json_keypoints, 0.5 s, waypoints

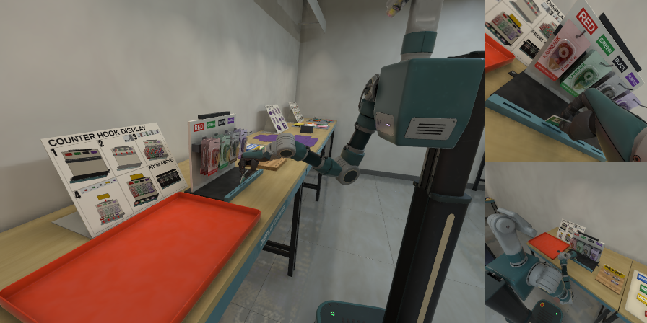R 547 -131 70, 32 -20 -93, 87 -32 37, 0, tips 14 39 124, 23 50 126, 7 54 125, -10 43 56, -22 42 51. Base. Camera 394 792 400, 17 -94 -28, -98 -18 2
{"arm": {"points": [508.7, -107.6, 181.1, 538.1, -128.1, 66.1, 555.5, -134.6, 73.5], "thumb": [14.4, 39.0, 124.3], "index": [23.2, 50.4, 125.6], "middle": [6.6, 54.3, 124.6], "ring": [-10.4, 43.3, 55.7], "little": [-22.1, 42.1, 51.2]}, "base": [0.0, 0.0, 0.000]}

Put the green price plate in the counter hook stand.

{"arm": {"points": [509.0, -108.2, 177.5, 538.7, -127.9, 62.5, 555.8, -135.4, 69.9], "thumb": [19.4, 54.0, 119.3], "index": [23.2, 48.3, 123.6], "middle": [6.1, 50.0, 122.7], "ring": [-10.2, 42.8, 55.8], "little": [-21.7, 42.0, 51.2]}, "base": [0.0, 0.1, 0.000]}
